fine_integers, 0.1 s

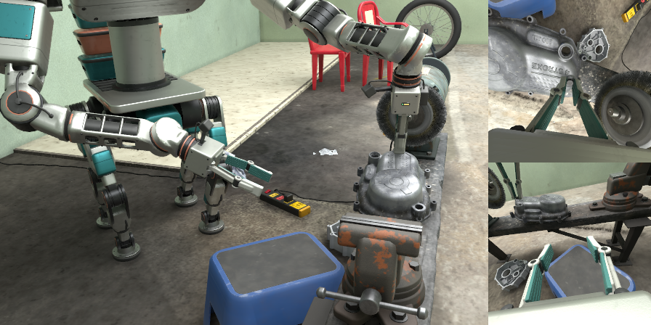R 689 79 426, 65 65 -39, 71 -70 2, 73. L 774 440 467, -21 17 -96, -72 64 27, 14. Camera 1630 -423 909, -83 41 -37, 46 89 -6
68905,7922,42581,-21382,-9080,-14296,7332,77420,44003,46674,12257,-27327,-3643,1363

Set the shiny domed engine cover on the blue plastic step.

68814,7906,42492,-21388,-9070,-14279,7329,75333,40518,47314,14866,-25574,-3667,0
